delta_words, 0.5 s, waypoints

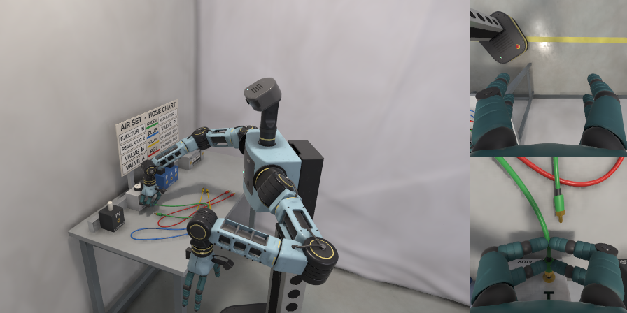R -393 938 1385, -2 100 1, -36 0 -93, 0, tips 19 -8 107, 19 8 108, -19 10 107, -19 -10 107. L -63 733 680, 0 100 0, -37 0 -93, 112, tips 19 66 131, 19 -66 131, -19 -66 131, -19 66 131. Base. Camera 971, 2 42 91, 100 -4 0

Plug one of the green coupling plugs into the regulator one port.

R left 10 away 4 tipaway 0t500514488i500481481m500481482r500518483 L right 1 near 1 B500500500
